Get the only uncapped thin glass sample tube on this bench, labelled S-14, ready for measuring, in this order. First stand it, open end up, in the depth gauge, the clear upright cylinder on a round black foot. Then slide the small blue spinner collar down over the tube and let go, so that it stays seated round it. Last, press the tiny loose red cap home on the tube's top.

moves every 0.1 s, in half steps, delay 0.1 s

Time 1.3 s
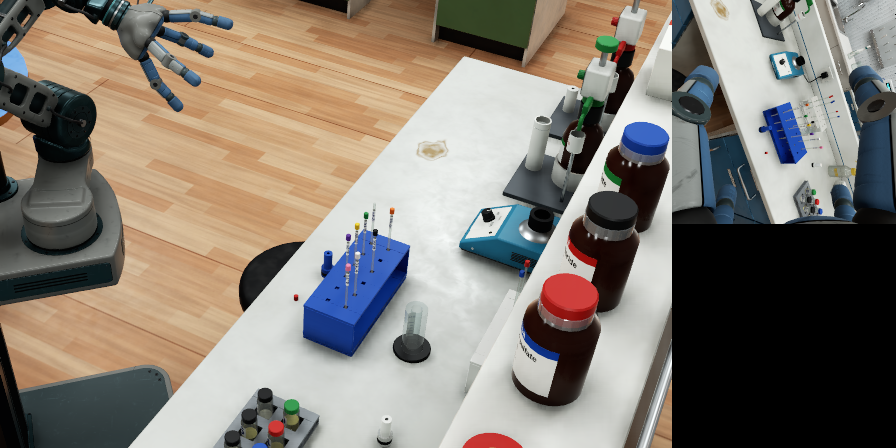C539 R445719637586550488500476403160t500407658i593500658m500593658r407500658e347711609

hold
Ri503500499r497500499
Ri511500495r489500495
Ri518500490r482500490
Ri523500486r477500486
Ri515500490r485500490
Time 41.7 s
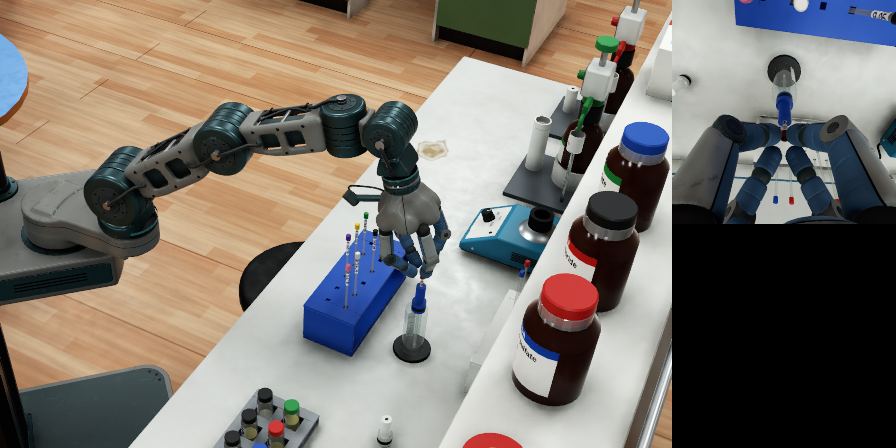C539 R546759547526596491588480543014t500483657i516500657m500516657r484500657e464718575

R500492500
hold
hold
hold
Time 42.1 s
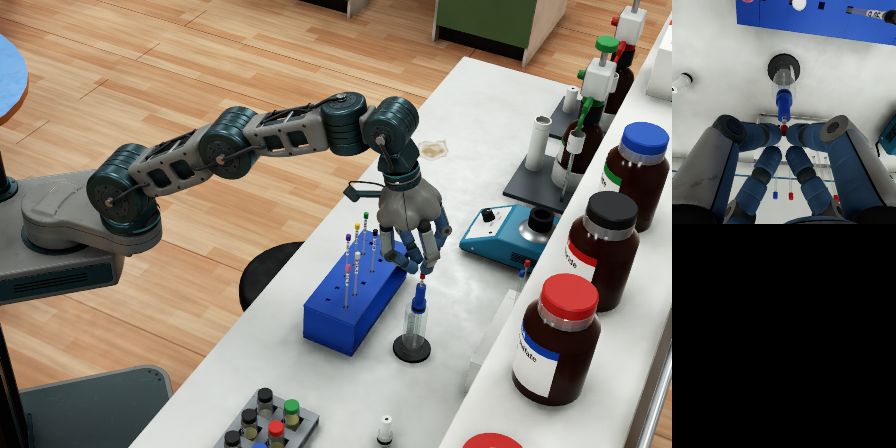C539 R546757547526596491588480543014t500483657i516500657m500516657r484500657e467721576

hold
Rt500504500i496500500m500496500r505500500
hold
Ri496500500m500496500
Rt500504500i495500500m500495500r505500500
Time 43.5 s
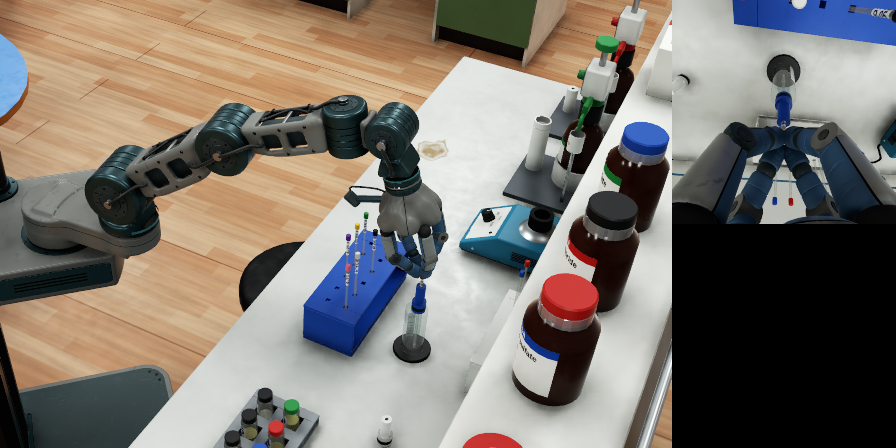C539 R547760547526596491588480543003t500489659i511500659m500511659r489500660e465719576

R499516498t500507496i489500494m500488494r512500493
R502518499
R503520501i492500496r513500493
R501522502
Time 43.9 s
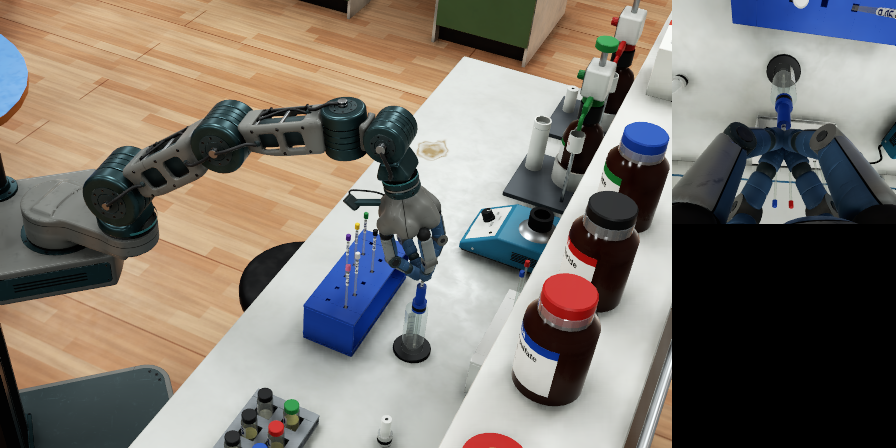C539 R547761547527596490588480543001t500490658i507500657m500510659r489500659e464717576

R500524500i493500497
R501526497i492500496r513500494
hold
R502528499
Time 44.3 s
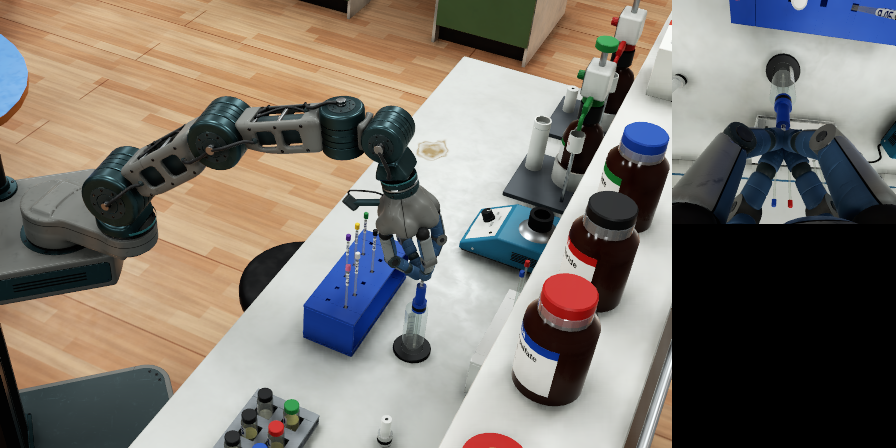C539 R547761547528595490587479544001t500490658i507500657m500510659r489500659e463716576

hold
R502530499
hold
hold
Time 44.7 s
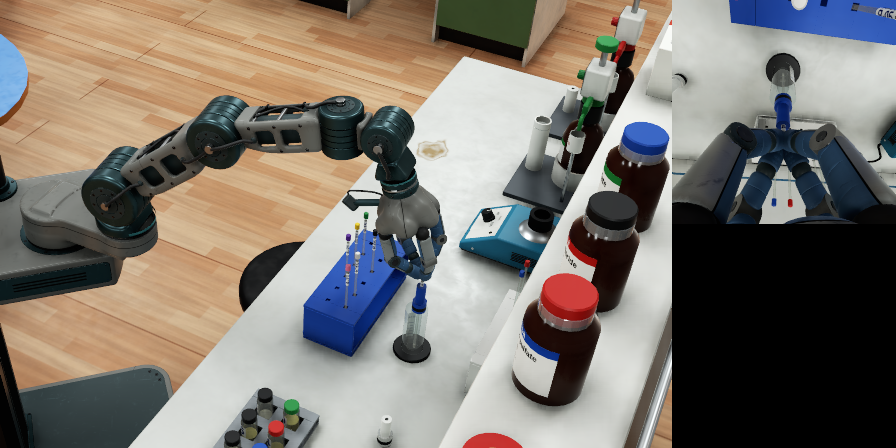C539 R547761547528595490587479544000t500492657i507500657m500510659r489500659e462716576

hold
R502500499t500503499i496500498m500494497r507500497
R498492501t500499500i501500500m500501500r501500500
R487468504500500500500t500498500i503500500m500503500r497500500
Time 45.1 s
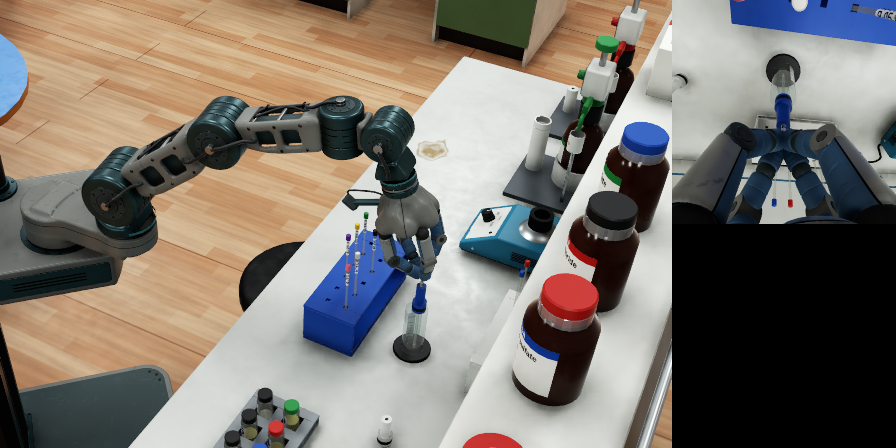C539 R546761547527596490588480544000t500491657i508500658m500510659r488500660e463717576

R468438511498500494500t500487499i514500499m500513499r488500498
R454420515496500487500t500481499i524500499m500523498r478500497
R451426518495500485500t500472500i532500500m500530499r470500498
R454440515496500487500t500476500m500523499r477500499
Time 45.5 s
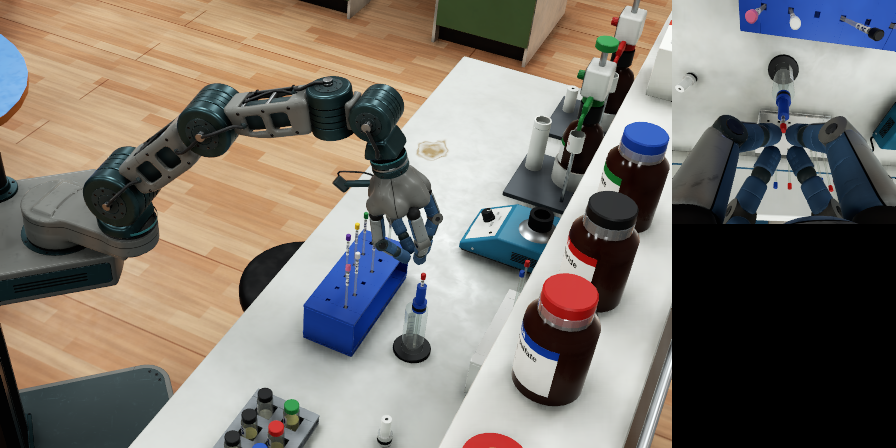C539 R542750549531594489587477544023t500479657i520500658m500522658r478500659e456709578

R466458511497500492500
R483480506
R496494501500500500500
hold
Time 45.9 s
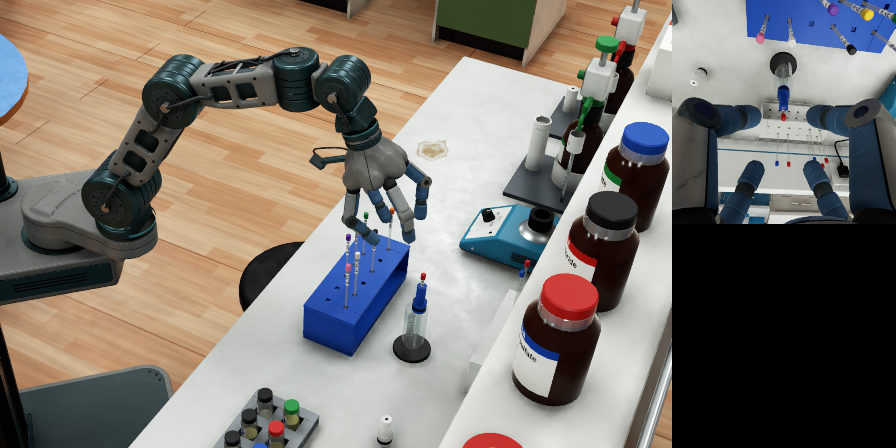C539 R535741551537592487585472544069t500456657i544500658m500544658r456500658e444700581

hold
hold
hold
hold
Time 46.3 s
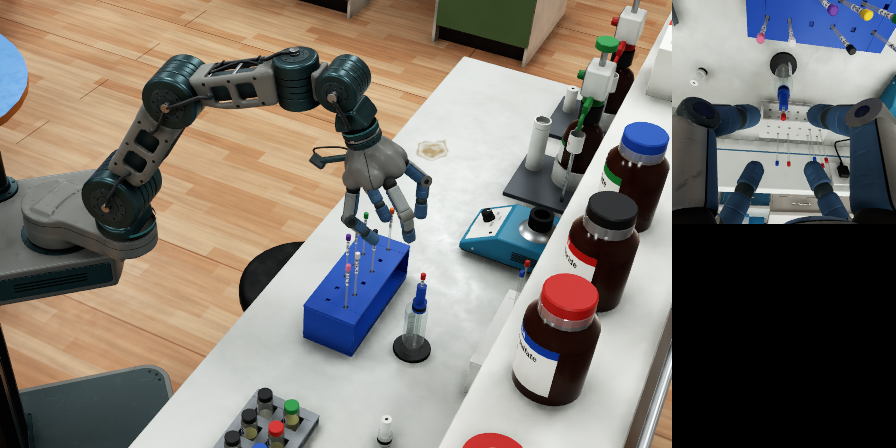C539 R535741551537592487585472544070t500456657i544500658m500544658r455500658e444700581

hold
hold
hold
hold
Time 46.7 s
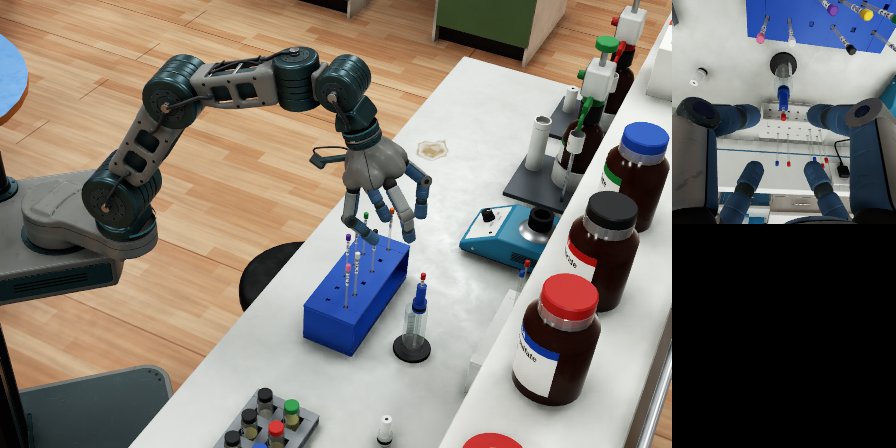C539 R535741551537592487585472544070t500456657i544500658m500544658r455500658e444700581

done
